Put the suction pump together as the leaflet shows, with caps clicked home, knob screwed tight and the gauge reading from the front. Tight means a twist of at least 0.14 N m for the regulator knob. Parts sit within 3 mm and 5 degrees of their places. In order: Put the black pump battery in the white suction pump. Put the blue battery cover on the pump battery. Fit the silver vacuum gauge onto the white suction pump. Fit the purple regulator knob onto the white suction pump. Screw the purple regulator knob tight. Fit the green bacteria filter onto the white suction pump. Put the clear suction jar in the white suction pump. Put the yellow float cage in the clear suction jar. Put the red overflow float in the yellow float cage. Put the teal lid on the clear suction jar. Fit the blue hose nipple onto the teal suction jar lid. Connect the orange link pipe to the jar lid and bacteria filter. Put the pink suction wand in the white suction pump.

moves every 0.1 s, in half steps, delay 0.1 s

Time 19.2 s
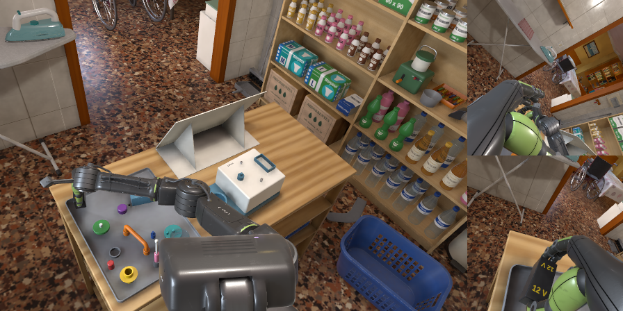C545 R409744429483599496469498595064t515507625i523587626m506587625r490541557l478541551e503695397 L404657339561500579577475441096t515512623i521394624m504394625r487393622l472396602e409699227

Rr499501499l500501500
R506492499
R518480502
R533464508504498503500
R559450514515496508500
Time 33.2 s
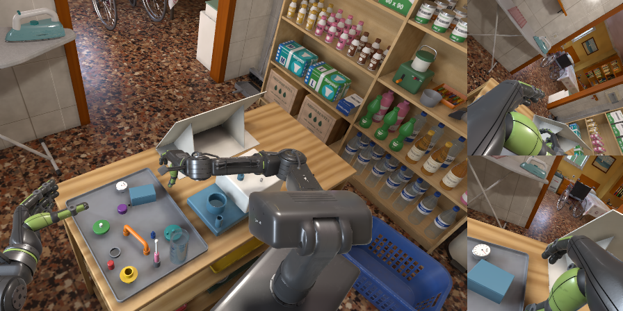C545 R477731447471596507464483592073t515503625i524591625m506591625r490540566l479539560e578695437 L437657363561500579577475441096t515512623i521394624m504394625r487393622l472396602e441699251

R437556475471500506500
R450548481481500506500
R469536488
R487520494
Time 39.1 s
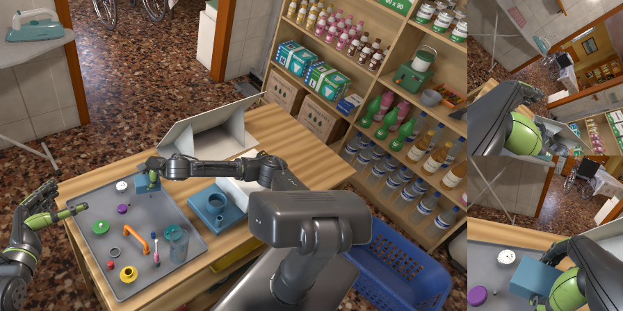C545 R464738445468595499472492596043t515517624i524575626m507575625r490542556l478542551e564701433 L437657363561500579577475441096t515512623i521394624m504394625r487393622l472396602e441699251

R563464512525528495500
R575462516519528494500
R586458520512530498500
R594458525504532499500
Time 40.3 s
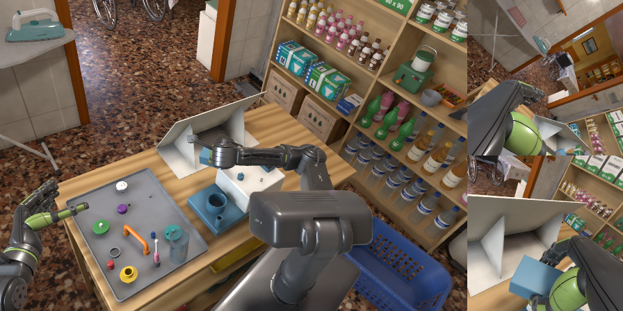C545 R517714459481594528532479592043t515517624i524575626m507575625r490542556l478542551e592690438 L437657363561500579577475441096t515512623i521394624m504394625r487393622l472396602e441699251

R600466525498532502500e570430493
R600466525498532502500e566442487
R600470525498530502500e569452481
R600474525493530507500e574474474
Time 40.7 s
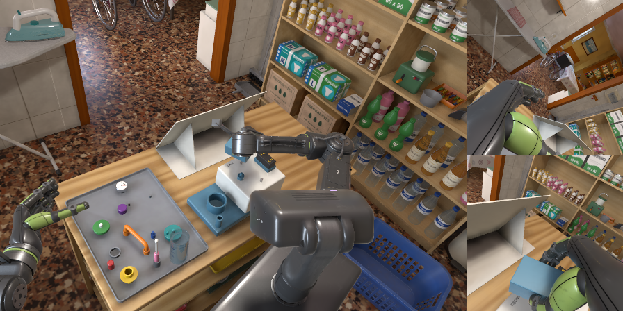C545 R541707466488594531555481581043t515517624i524575626m507575625r490542556l478542551e607674437 L437657363561500579577475441096t515512623i521394624m504394625r487393622l472396602e441698251

R598476525492530515500e577486466
R592486522491528519500e576492460
R578494518491524519500
R557508514494516513500
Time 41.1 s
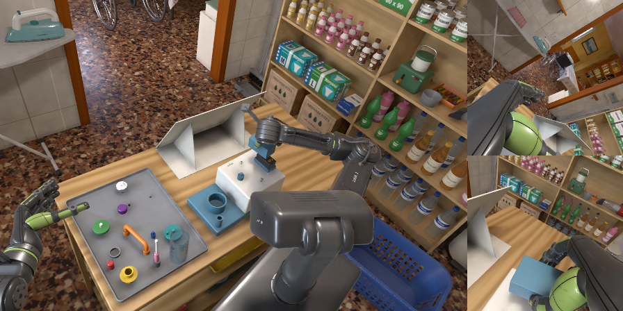C545 R561703471483595528572493569043t515517624i524575626m507575625r490542556l478542551e624670430 L437657363561500579577475441096t515512623i521394624m504394625r487393622l472396602e441699251

R535518509497510506500
R516514502
hold
hold
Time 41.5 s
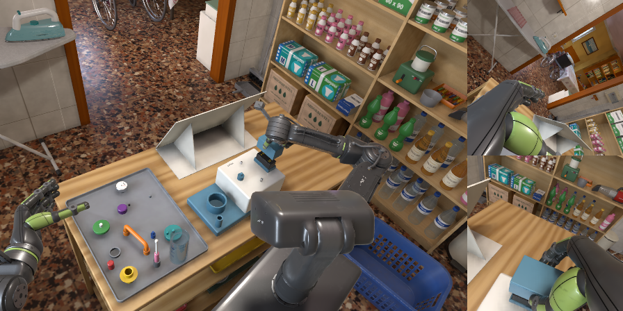C545 R567706473480594527577498564043t515517624i524575626m507575625r490542556l478542551e631670425 L437657364561500579577475441096t515512623i521394624m504394625r487393622l472396602e441699252

hold
hold
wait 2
R499496496
hold
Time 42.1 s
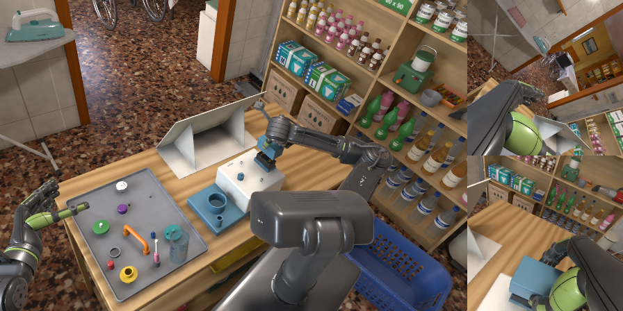C545 R567706473481594527577497564043t515517624i524575626m507575625r490542556l478542551e631670425 L437657363561500579577475441096t515512623i521394624m504394625r487393622l472396602e441699252

Rt503523496r500501500
hold
hold
R500512498
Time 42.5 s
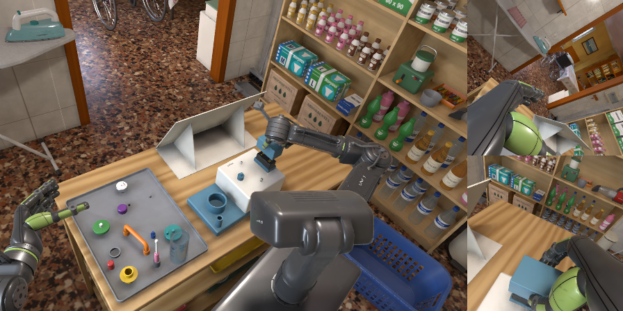C545 R567706473481594527577497564043t516516625i524575626m507574625r490542556l478542551e631670425 L437657363561500579577475441096t515512623i521394624m504394625r487393622l472396602e441699252

R500524500
R502530500498500502500
R502526500
R502514498
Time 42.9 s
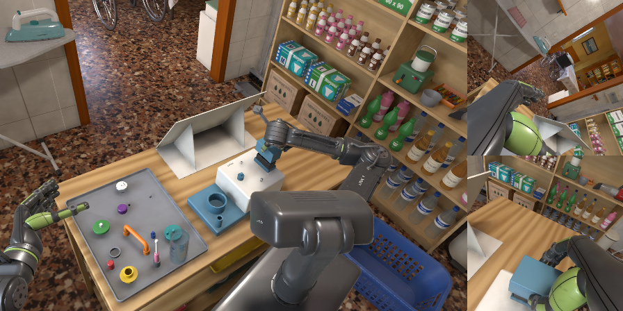C545 R567711473480594526577499564043t516516625i524575626m507574625r490543556l478542551e631670425 L437657363561500579577475441096t515512623i521394624m504394625r487393622l472396602e441699252

R501502496
hold
hold
R500504498
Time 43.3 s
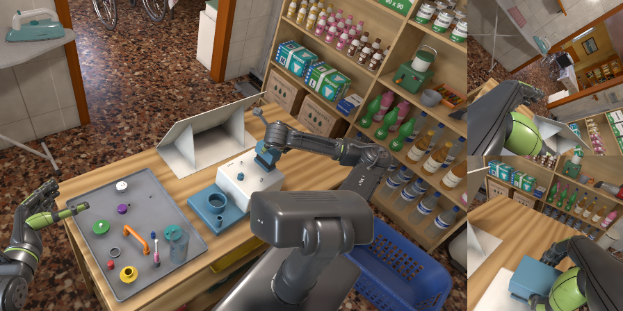C545 R567713473480594526577499564043t516516625i524575626m507574625r490543556l478542551e631670425 L437657363561500579577475441096t515512623i521394624m504394625r487393622l472396602e441699252

R500514498500498500500t501523495m499489497
R500522498
R502524498502498498500
R502520498
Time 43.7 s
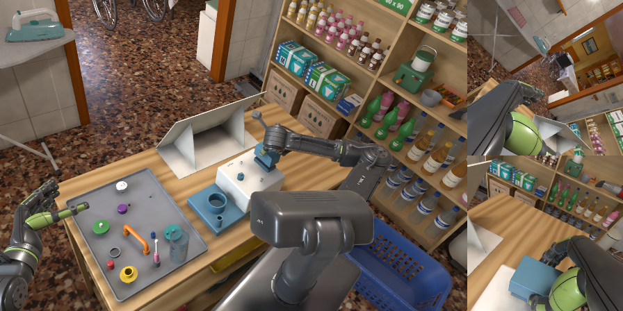C545 R567716473480594526576498565043t516516625i524575626m506574625r490543556l478542551e631670425 L437657363561500579577475441096t515512623i521394624m504394625r487393622l472396602e441699252

R501516496500498500500
R501512496
R502512498
R502512498
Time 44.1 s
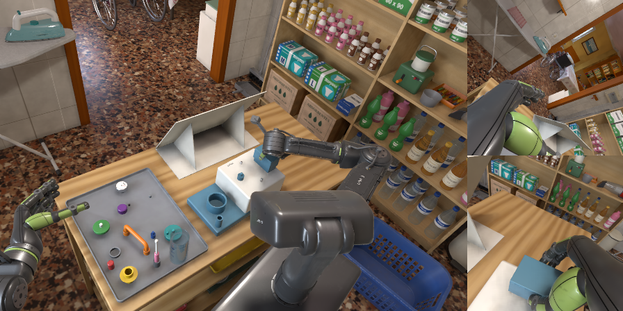C545 R567720473480594526575498566043t516516625i524575626m506574625r490543556l478542551e631671424 L437657363561500579577475441096t515512623i521394624m504394625r487393622l472396602e441699252

R502510498
R500504498
hold
hold
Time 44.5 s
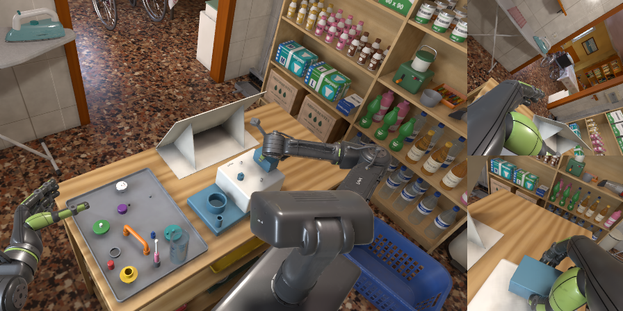C545 R567723473480594526575498566043t516516625i524575626m506574625r490543556l478542551e631671424 L437657364561500579577475441096t515512623i521394624m504394625r487393622l472396602e441699252

R500506498t500527493i499486497m500487496
R500512498t501534490i499483496m500484495
R500516498t502535489i498482496m500483494
R500514498
R500518498
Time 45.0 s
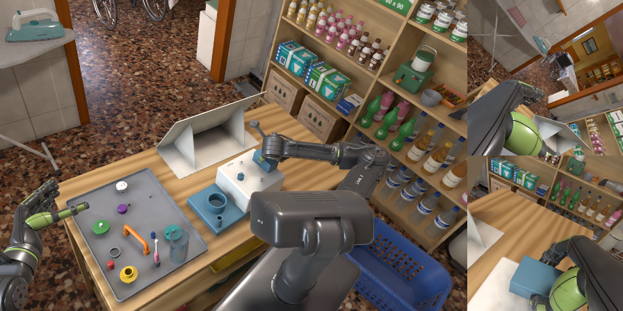C545 R567725473480594526575498566042t515517624i524574625m506574625r490543556l478542551e631671425 L437657363561500579577475441096t515512623i521394624m504394625r487393622l472396602e441699252

R500524498
R502526498
R500528500
R500528500
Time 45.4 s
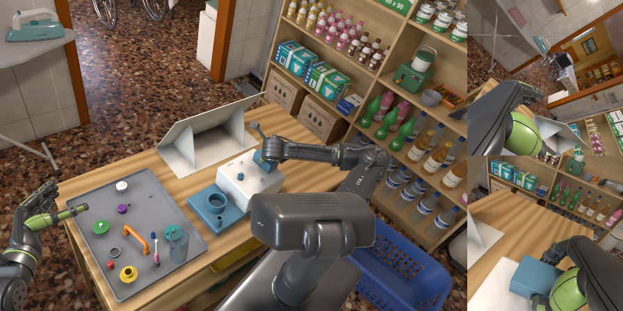C545 R567725473479594528576497565042t516517624i524575625m507575625r490543556l478542551e631671425 L437657363561499579577476441096t515512623i521394624m504394625r487393622l472396602e441699252

hold
hold
R500520500
R500510500
R500502500
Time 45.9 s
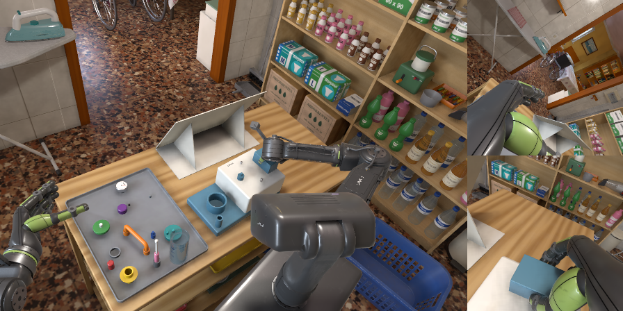C545 R567725473479594528575497566042t516517624i524575625m507575625r490543556l478542551e631671425 L437657362561499579577476441096t515512623i521394624m504394625r487393622l472396602e441699252

R500494500
R500490500
R500488498
R500486498
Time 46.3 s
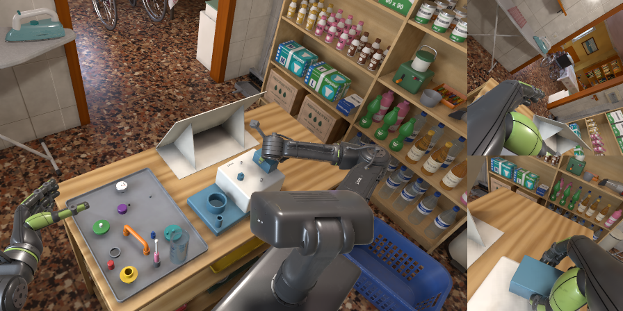C545 R567725473480595526575498566042t515517624i524574625m506575625r490543556l478542551e631671425 L437657364561500579577475441096t515512623i521394624m504394625r487393622l472396602e441699252

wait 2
R500492498t503527494i499486497m500487496
R500494498t501509499i500495499m500495499
R500482498t500499500i500501500m500501500
R500468498t500497500i500503500m500503500
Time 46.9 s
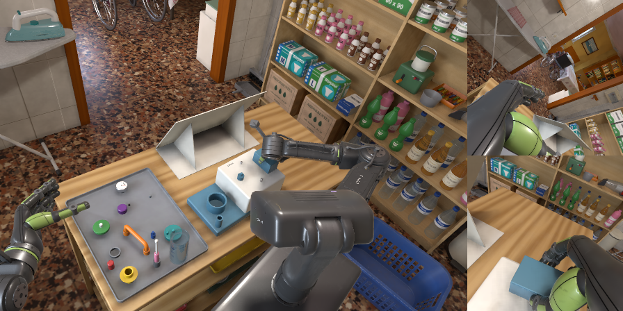C545 R567725473480594526576498565043t515516624i524574626m506575625r490543556l478542551e631671425 L437657364561500579577475441096t515512623i521394624m504394625r487393622l472396602e441699251

R501452496t500496500i500505500m500505500
R501450494t501490500i500512500m500512500r500500503l500498504
R501458496t501493500i500509500m500509500r500499504l500499503
R500468498t501496500r500498507l501498506
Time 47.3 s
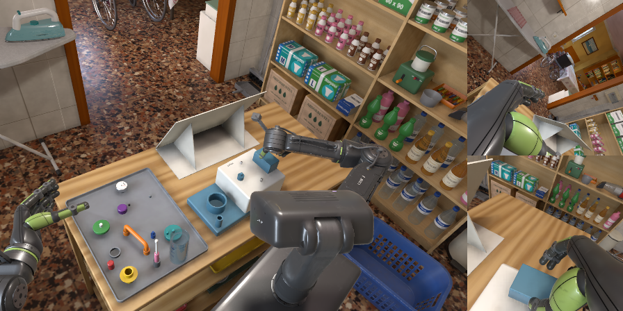C545 R567716473480594526575498566054t514511624i524580626m506580626r490543557l478541551e632670424 L437657363561500579577475441096t515512623i521394624m504394625r487393622l472396602e441699252

R500480498m500501500
Rt500501500r500501503l500500503
Rr500500502l500500502
Rr500500502l500500502
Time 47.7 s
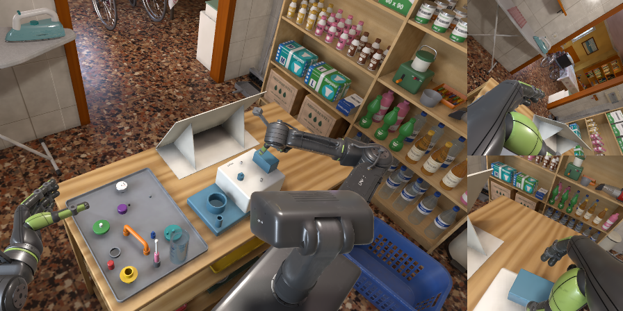C545 R567712473480594526575498566064t515507624i524586626m506586625r490541563l478540557e632670424 L437657364561500579577475441096t515512623i521394624m504394625r487393622l472396602e441699252

R498498498t500499500i500501500m500501500r500499502l501499502
R486492496500496498500
R469486492501490494500
R441490486506482487500
R418498481511478481500e427510547
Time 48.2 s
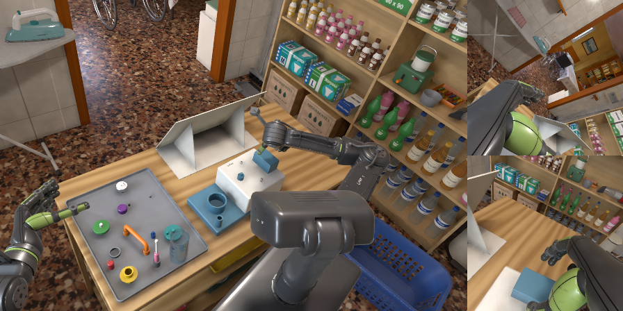C545 R564711473481595525573496568065t515507624i524587626m506587625r490541566l479539559e629671426 L437657363561500579577475441096t515512623i521394624m504394625r487393622l472396602e441699252

R404506477511476481500e415510547
R398508474510474485500e414508541
R402514475507474493500
R404514477504474499500
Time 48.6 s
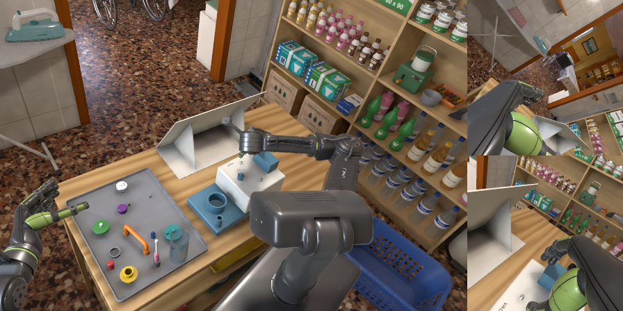C545 R544712469488595529558483579065t515506624i524587626m506587625r490541566l479539559e612673436 L437657364561500579577475441096t515512623i521394624m504394625r487393622l472396602e441699252

R404518477502474500500
R404520477502476502500
R402520477502476502500
R402520477502474500500e425510506
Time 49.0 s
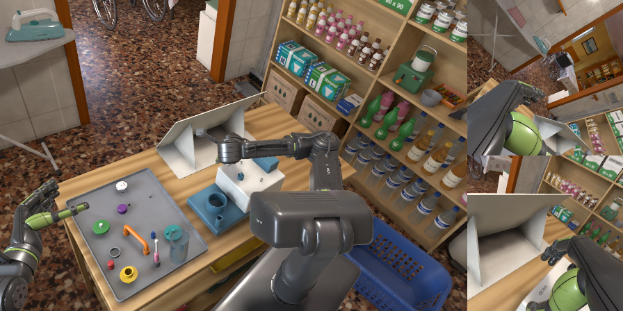C545 R523716464484594529543480588065t515506624i524587626m506587625r490541566l479539559e596676440 L437657363561500579577475441096t515512623i521394624m504394625r487393622l472396602e441699251

R404520479502474500500e427508502
R404520479502476502500e431506501
R406524477502476502500
R404522477502476500500
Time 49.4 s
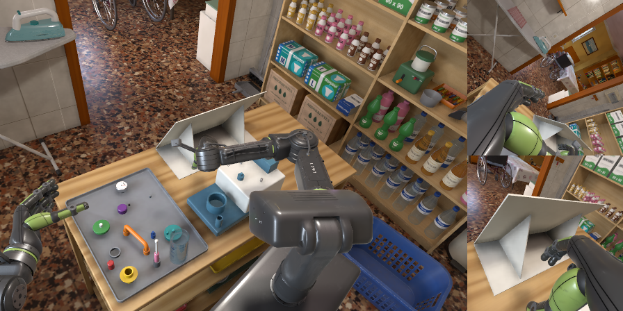C545 R501721460479594527526479594065t515506624i524587626m506587625r490541566l479539559e580678441 L437657363561500579577475441096t515512623i521394624m504394625r487393622l472396602e441699251

R404522479504476501500
R406526479504476503500
R408528480504476503500e432514481
R408528480502476500500e434508479
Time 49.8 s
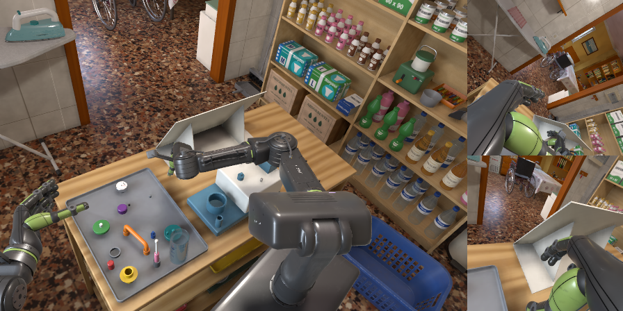C545 R480726455474593524509477597065t515506624i524587626m506587625r490541566l479539559e565681439 L437657363561500579577475441096t515512623i521394624m504394625r487393622l472396602e441699252

R406528481498476498500
R408532482493476493500
R415530485485476488500
R425530488480476485500
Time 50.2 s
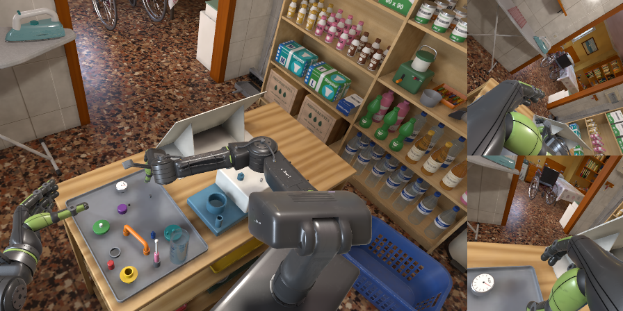C545 R462732452473594520493478597065t515506624i524587626m506587625r490541566l479539559e550684433 L437657363561500579577475441096t515512623i521394624m504394625r487393622l472396602e441699251

R433530491478478483500
R441534492482482483500
R458534494489488489500
R474532497495494495500
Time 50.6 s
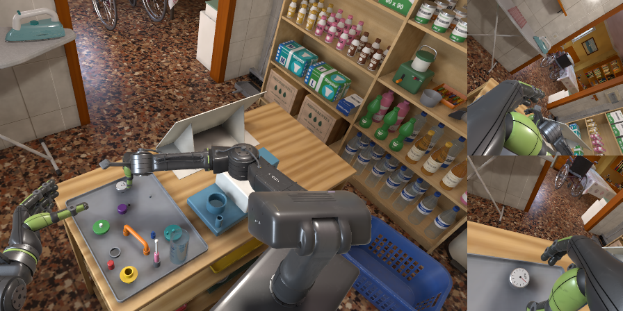C545 R444741448484599501474495596065t515506624i524587626m506587625r490541566l479539559e536685425 L437657363561500579577475441096t515512623i521394624m504394625r487393622l472396602e441699251

R492518499
hold
hold
hold
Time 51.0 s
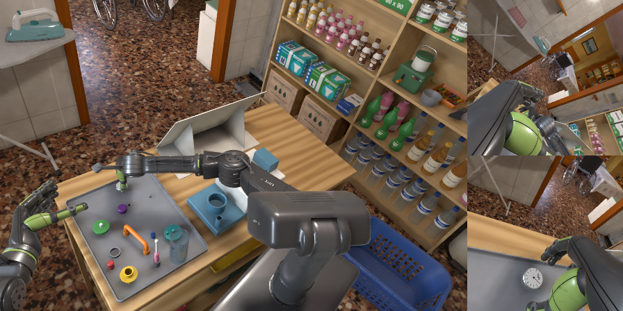C545 R440745447486599498471498596065t515506624i524587626m506587625r490541566l479539559e532687421 L436657363561500579577475441096t515512623i521394624m504394625r487393622l472396602e441699251

hold
hold
R504498501
R504498503
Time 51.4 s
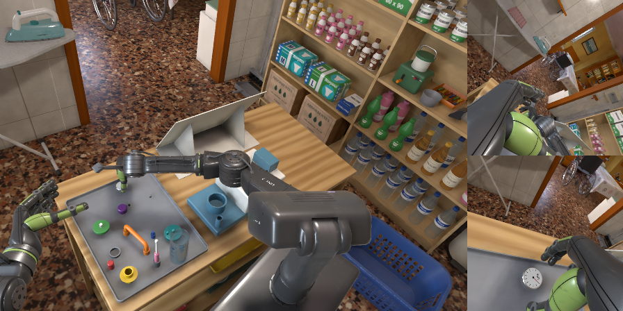C545 R440745447486599498471498596065t515506624i524587626m506587625r490541566l479539559e532687421 L436657363561500579577475441096t515512623i521394624m504394625r487393622l472396602e441699251

hold
R504498501
hold
hold
R501506504
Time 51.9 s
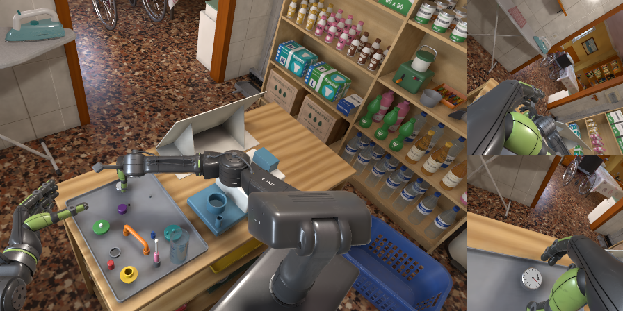C545 R440745448486599498471498596065t515506624i524587626m506587625r490541566l479539559e532687421 L437657363561500579577475441096t515512623i521394624m504394625r487393622l472396602e441699251

R499514510
R496522512
R497528510
R497530508
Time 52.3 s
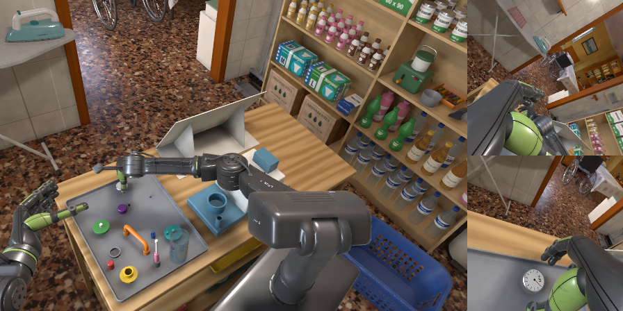C545 R439750450487599498471498596065t515506624i524587626m506587625r490541566l479539559e530689419 L437657363561500579577475441096t515512623i521394624m504394625r487393622l472396602e441699251

R499530504
R502526502
R502520500e490506485
Re491500491
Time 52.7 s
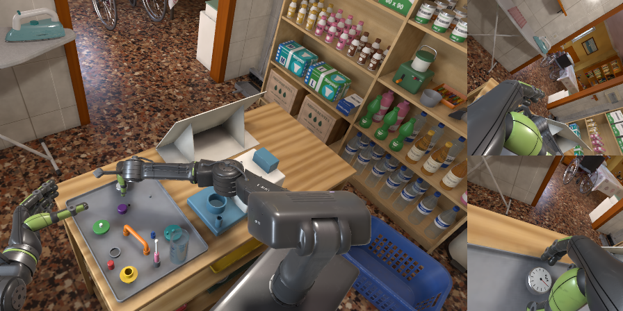C545 R439756451486599498471498596065t515506624i524587626m506587625r490541566l479539559e528692416 L437657363561500579577475441096t515512623i521394624m504394625r487393622l472396602e441699251

hold
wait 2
R504498501
hold
Rt500506500i500496500m500495500
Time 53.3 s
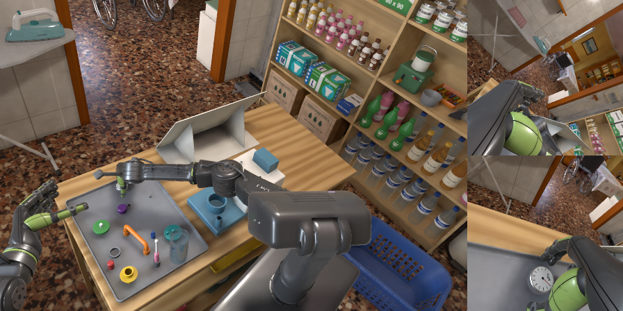C545 R438757451486599498471498596065t515506624i524587626m506587625r490541566l479539559e528692415 L437657363561500579577475441096t515512623i521394624m504394625r487393622l472396602e441699251

hold
Ri500496500m500495500
Rt500504500i500496500m500495500
Rt500504500i500495500m500495500
